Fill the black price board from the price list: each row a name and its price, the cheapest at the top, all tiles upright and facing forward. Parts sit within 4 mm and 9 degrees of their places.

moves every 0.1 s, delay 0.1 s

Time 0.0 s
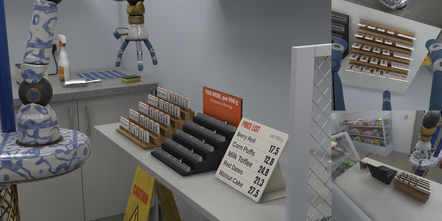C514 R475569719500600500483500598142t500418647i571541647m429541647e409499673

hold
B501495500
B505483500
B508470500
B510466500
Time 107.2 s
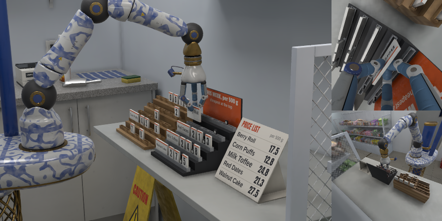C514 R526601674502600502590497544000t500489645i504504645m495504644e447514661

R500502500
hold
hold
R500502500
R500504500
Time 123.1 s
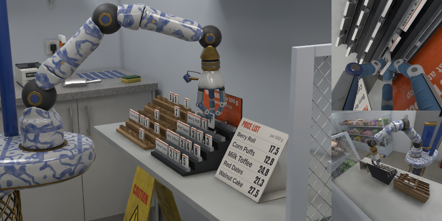C514 R538602649502600501590497544000t500489645i505505645m495505644e457522652

hold
hold
R500502501
R500505501499500501500
R500507500
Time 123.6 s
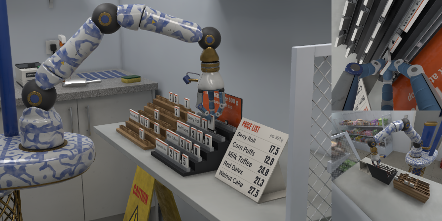C514 R538602649503600501590497544000t500489645i505505645m495505644e457522652

R500507500t500522486i475484478m524485480
R500508500t500508496i491494494m509494494
R500508500t500499500i501500500m499500500
R500507500t500499500i501500500m499500500
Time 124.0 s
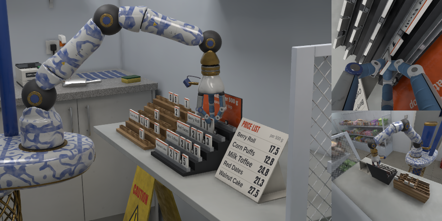C514 R538605649502600501590498544002t500489646i505505645m494505644e458523653

R500505500t500499499i501501499m499501499
Rt500499499i501501499m499501499
Rt500496499i506503500m495502500
Rt500494500i508503501m493502502
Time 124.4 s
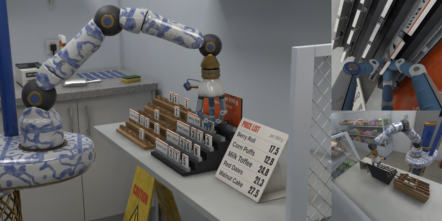C514 R538608649502600500590498544007t500486646i507507645m492507644e459523653

Rt500495501m493502502
Rt500499501i505501501
R500499500m497501501
R500495500
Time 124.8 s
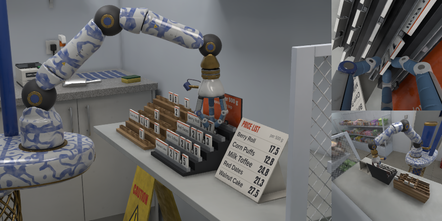C514 R538608649502600500590498544020t500480646i515509646m485509646e459523653

R500490500
R499484501
R496482503
R489485512
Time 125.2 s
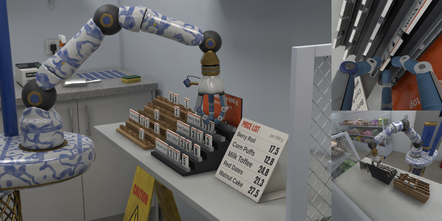C514 R538604649502600500590498544021t500481646i516509646m484509646e458522653

R481490522
R473494533
R467497539
R464499543501500500500
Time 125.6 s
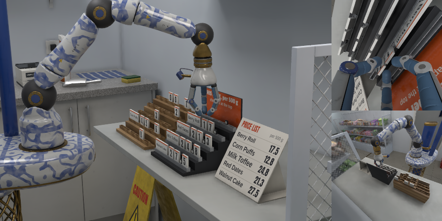C514 R531599658502600500590498544021t500481646i516509646m484509646e451516656

R463500543
R463502543501500500500
R464502543
R464503544
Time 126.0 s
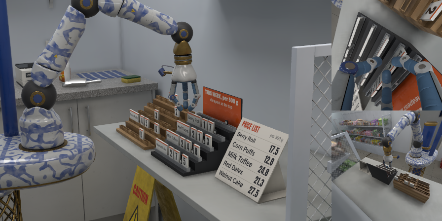C514 R515599675503600501590497544021t500481646i516509646m484509646e438508661

R464504543501500500500
R464504543
R464505543
R465507542
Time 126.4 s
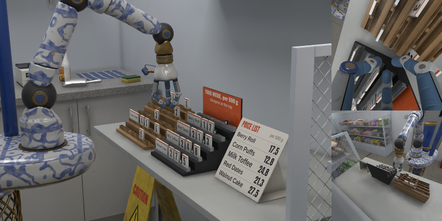C514 R500601694504600502590496544021t500481646i516509646m484509646e429504665

R466509540501500500500
R472512533
R479514525
R488514515
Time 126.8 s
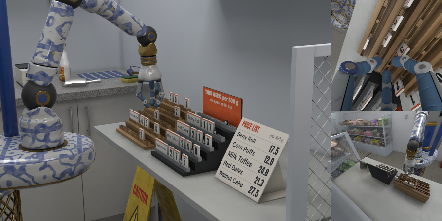C514 R486605710504600502590495544021t500481646i516509646m484509646e424503669

R495511506
R499506501
hold
hold
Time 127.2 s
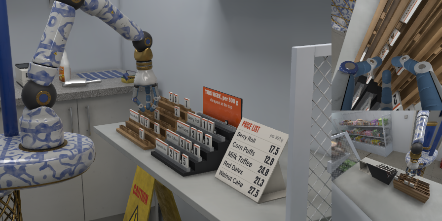C514 R483609714504600502590495544021t500481646i516509646m484509646e425504671

hold
R500505500
R500511500500499500500
R500517500
R500519500t500502500i499499500m502499500
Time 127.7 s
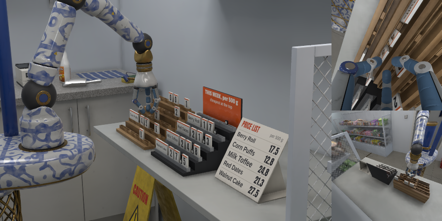C514 R483612714504600502590495544021t500481646i516509646m484509646e426504671

R500518500t500505500i497498500m504498500
R500514500
R500509500t500505500i496498500m504498500
R500504500t500505500i496498500m504498500
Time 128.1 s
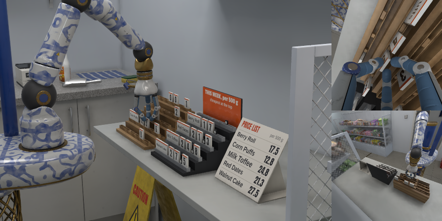C514 R483619714504600502589496545015t500486646i514508646m487508646e430506673

Rt500501500i496498500m504497500
Rt500499500i496497500m499500500
Ri496497500
Ri495497500
